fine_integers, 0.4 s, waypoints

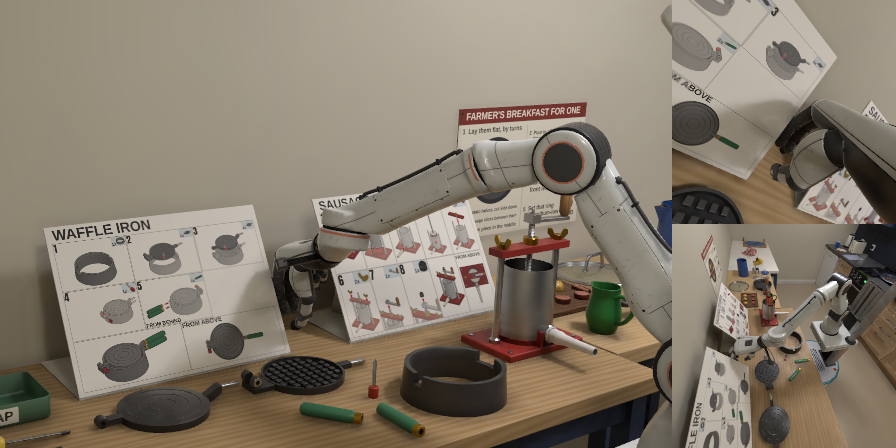R 795 216 73, 25 -15 -96, 96 -13 27, 32, tips 21 40 177, 34 93 178, 9 93 178, -14 57 94, -31 56 85. Base. Camera -680 1251 691, 77 -59 -24, -60 -80 4
79522,21632,7323,21639,18662,1304,3179,2102,4005,17666,3384,9311,17811,898,9316,17799,-1385,5692,9413,-3061,5564,8492,0,0,0

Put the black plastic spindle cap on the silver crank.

83482,18689,5908,21426,19992,493,3221,2126,3936,17598,3342,9376,17793,899,9325,17851,-1391,5691,9424,-3037,5566,8499,-18,15,1
